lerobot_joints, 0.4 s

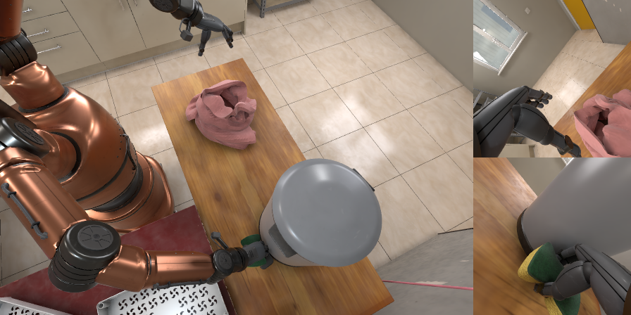R joints 68 64 28 67 17 12 -83, 482 -580 54, 10 -1 -100, 99 -9 10, 27, tips 13 17 105, 18 57 105, 4 54 105, -11 54 103. L joints -47 46 -34 82 -15 30 32, 593 -20 380, 0 0 -100, -100 0 0, 81, tips 13 10 103, 18 -89 104, 3 -89 105, -11 -90 102. Torso joints 143. Camera 398 -602 899, 18 38 -91, 91 -41 1
{"right_j1.pos": 68.3, "right_j2.pos": 64.5, "right_j3.pos": 28.0, "right_j4.pos": 67.4, "right_j5.pos": 17.1, "right_j6.pos": 11.6, "right_j7.pos": -83.2, "right_grip.pos": 33, "right_thumb_x.pos": 13.4, "right_thumb_y.pos": 16.7, "right_thumb_z.pos": 105.4, "right_index_x.pos": 17.7, "right_index_y.pos": 57.5, "right_index_z.pos": 105.3, "right_middle_x.pos": 3.5, "right_middle_y.pos": 54.4, "right_middle_z.pos": 104.9, "right_ring_x.pos": -11.0, "right_ring_y.pos": 54.4, "right_ring_z.pos": 103.2, "left_j1.pos": -47.0, "left_j2.pos": 46.4, "left_j3.pos": -34.4, "left_j4.pos": 82.0, "left_j5.pos": -14.7, "left_j6.pos": 30.4, "left_j7.pos": 32.0, "left_grip.pos": 100, "left_thumb_x.pos": 12.6, "left_thumb_y.pos": 10.3, "left_thumb_z.pos": 103.3, "left_index_x.pos": 17.8, "left_index_y.pos": -89.0, "left_index_z.pos": 104.3, "left_middle_x.pos": 3.4, "left_middle_y.pos": -89.5, "left_middle_z.pos": 105.3, "left_ring_x.pos": -10.6, "left_ring_y.pos": -90.1, "left_ring_z.pos": 102.1, "t1.pos": 142.7}

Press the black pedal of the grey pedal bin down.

{"right_j1.pos": 67.6, "right_j2.pos": 70.5, "right_j3.pos": 27.8, "right_j4.pos": 61.1, "right_j5.pos": 15.8, "right_j6.pos": 13.2, "right_j7.pos": -84.3, "right_grip.pos": 14, "right_thumb_x.pos": 12.5, "right_thumb_y.pos": 25.3, "right_thumb_z.pos": 104.3, "right_index_x.pos": 17.7, "right_index_y.pos": 53.2, "right_index_z.pos": 105.0, "right_middle_x.pos": 3.6, "right_middle_y.pos": 53.8, "right_middle_z.pos": 104.9, "right_ring_x.pos": -10.3, "right_ring_y.pos": 50.8, "right_ring_z.pos": 102.1, "left_j1.pos": -46.8, "left_j2.pos": 46.9, "left_j3.pos": -34.2, "left_j4.pos": 81.1, "left_j5.pos": -14.6, "left_j6.pos": 30.9, "left_j7.pos": 31.9, "left_grip.pos": 100, "left_thumb_x.pos": 12.6, "left_thumb_y.pos": 10.3, "left_thumb_z.pos": 103.3, "left_index_x.pos": 17.8, "left_index_y.pos": -89.0, "left_index_z.pos": 104.3, "left_middle_x.pos": 3.4, "left_middle_y.pos": -89.5, "left_middle_z.pos": 105.3, "left_ring_x.pos": -10.6, "left_ring_y.pos": -90.1, "left_ring_z.pos": 102.1, "t1.pos": 142.3}
